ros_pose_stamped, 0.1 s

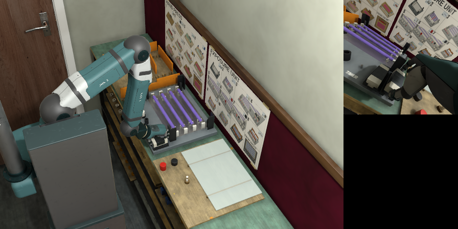R 155 -403 891, 19 -17 -97, -3 -99 17, 43, tips 15 7 124, 15 85 126, 6 45 62. Base. Camera -1027 53 2225, 67 -29 -68, -40 -92 0
pose: {position: {x: 0.1546, y: -0.4034, z: 0.8910}, orientation: {x: 0.992, y: -0.009, z: 0.095, w: 0.085}}
gripper: {position: 0.0427}
thumb: {thumb_x: 0.0150, thumb_y: 0.0073, thumb_z: 0.1243}
index: {index_x: 0.0152, index_y: 0.0848, index_z: 0.1256}
middle: {middle_x: 0.0063, middle_y: 0.0452, middle_z: 0.0624}
base: {forward: 0.0000, left: 0.0000, turn_left: 0.000}

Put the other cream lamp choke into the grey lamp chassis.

pose: {position: {x: 0.1560, y: -0.4052, z: 0.8889}, orientation: {x: 0.992, y: -0.008, z: 0.095, w: 0.085}}
gripper: {position: 0.0278}
thumb: {thumb_x: 0.0163, thumb_y: 0.0274, thumb_z: 0.1223}
index: {index_x: 0.0165, index_y: 0.0669, index_z: 0.1241}
middle: {middle_x: 0.0063, middle_y: 0.0453, middle_z: 0.0623}
base: {forward: 0.0002, left: 0.0000, turn_left: -0.001}
